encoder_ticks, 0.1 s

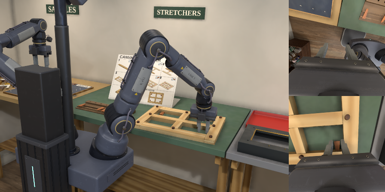R joints 38 6 -5 108 -6 43 -47, 348 -470 28, 23 2 -97, 9 -100 0, 26. L joints -27 -31 -24 100 -34 108 2, 202 397 240, 0 0 -100, 12 -99 0, 59. Torso joints 452. Base. Camera -840 -816 560, 83 46 -30, 49 -87 2
2478,2113,1993,3282,1985,2540,1515,26,1744,1695,1778,3190,1665,3273,2074,59,452,0,0,2048

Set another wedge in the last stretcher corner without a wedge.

2440,2059,2014,3310,1951,2575,1589,26,1744,1695,1778,3190,1665,3273,2073,59,452,0,0,2048
